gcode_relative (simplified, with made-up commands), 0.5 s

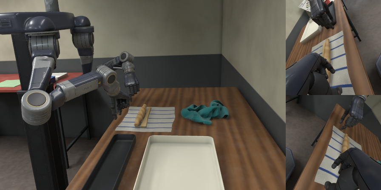R 325 -92 926, 0 -1 -100, 15 99 -1, 21, tips 15 21 125, 15 72 125, 7 43 74, -10 40 66, -22 39 59. L 330 171 923, 4 -1 -100, -31 95 -2, 22, tips 15 -21 124, 15 -73 126, 6 -43 74, -10 -40 66, -21 -39 60. Base. Camera 639 -1202 1351, -16 95 -28, 99 15 -6

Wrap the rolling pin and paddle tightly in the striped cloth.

T1 G91 G1 X-6.5 Y17.8 Z-2.8 A0.0 B0.1 C3.7 S21.5
T2 G91 G1 X-7.1 Y22.5 Z-0.1 A1.1 B2.0 C-12.9 S22.0
